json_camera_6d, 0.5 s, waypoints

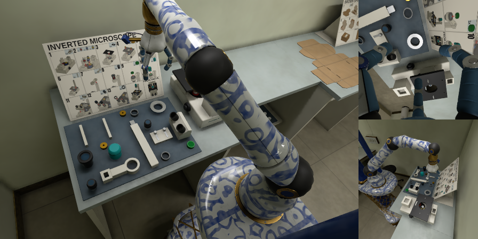R -100 -194 804, -13 61 78, 32 -72 61, 90, tips 0 -58 147, 42 24 147, -45 26 147. Base. Camera 754, 14 -61 -78
{"arm": {"position": [-0.100, -0.194, 0.804], "rotation": [-0.938, -0.332, 0.096, 0.319, -0.722, 0.614], "gripper": 0.090, "thumb": [0.000, -0.058, 0.147], "index": [0.042, 0.024, 0.147], "middle": [-0.045, 0.026, 0.147]}, "base": [0.000, 0.000, 0.000]}

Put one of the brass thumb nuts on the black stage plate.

{"arm": {"position": [-0.210, -0.136, 0.794], "rotation": [-0.968, 0.084, -0.237, -0.211, -0.785, 0.583], "gripper": 0.052, "thumb": [0.000, -0.039, 0.147], "index": [0.023, 0.013, 0.147], "middle": [-0.026, 0.015, 0.147]}, "base": [0.000, 0.000, 0.000]}
